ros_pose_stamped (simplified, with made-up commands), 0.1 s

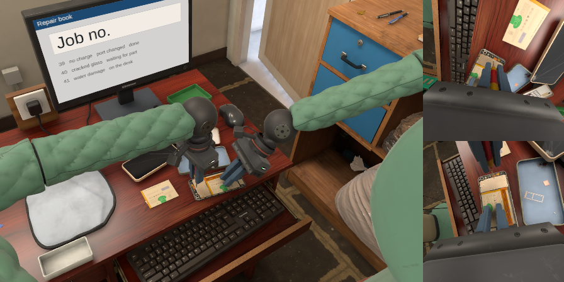R 606 -194 21, 12 66 -74, 99 -17 0, 13. L 633 -114 56, 0 0 -100, 99 12 0, 13. Base. Camera 95 211 824, 58 -40 -71, -53 -85 4
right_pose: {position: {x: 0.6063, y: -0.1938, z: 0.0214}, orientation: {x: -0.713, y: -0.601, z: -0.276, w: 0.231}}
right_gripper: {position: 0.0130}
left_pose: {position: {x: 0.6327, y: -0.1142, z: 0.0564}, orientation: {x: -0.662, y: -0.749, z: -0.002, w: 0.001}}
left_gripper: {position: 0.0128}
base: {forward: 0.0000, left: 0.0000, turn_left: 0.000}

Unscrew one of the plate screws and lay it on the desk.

right_pose: {position: {x: 0.6054, y: -0.1933, z: 0.0150}, orientation: {x: -0.715, y: -0.602, z: -0.272, w: 0.230}}
left_pose: {position: {x: 0.6327, y: -0.1140, z: 0.0530}, orientation: {x: -0.462, y: -0.887, z: 0.001, w: -0.002}}
left_gripper: {position: 0.0000}
